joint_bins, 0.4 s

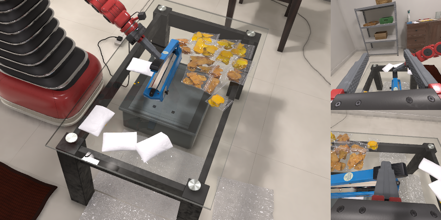R joints 32 1 -30 21 -31 -15 143, 715 -176 225, 81 -5 -58, -5 -100 0, 0. L joints 37 32 -11 -8 86 -32 60, 708 77 494, 15 -99 -7, -99 -15 -4, 80. Torso joints 596. Camera 1060 -1171 1159, -18 61 -77, 93 36 7

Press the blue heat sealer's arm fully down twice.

152 131 140 116 141 135 138 1 128 128 128 128 128 128 128 255 128
